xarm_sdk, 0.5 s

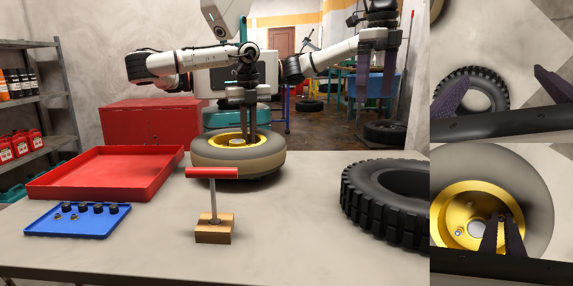R 351 -6 947, 0 -1 -100, -6 100 -1, 12. L 463 316 1078, 0 1 -100, -53 85 0, 128. Base. Camera 1179 -169 1197, -95 6 -29, 8 99 -6
right.set_servo_cartesian([350.5, -6.3, 947.0, -179.7, 0.2, -176.7])
right.set_gripper_position(80)
left.set_servo_cartesian([462.7, 316.3, 1077.9, 179.7, 0.1, -148.3])
left.set_gripper_position(850)
base.move(0.0, 0.0, 0.0)

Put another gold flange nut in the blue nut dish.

right.set_servo_cartesian([350.5, -6.3, 946.9, -179.8, 0.2, -112.0])
right.set_gripper_position(54)
base.move(-0.1, 0.0, 0.0)
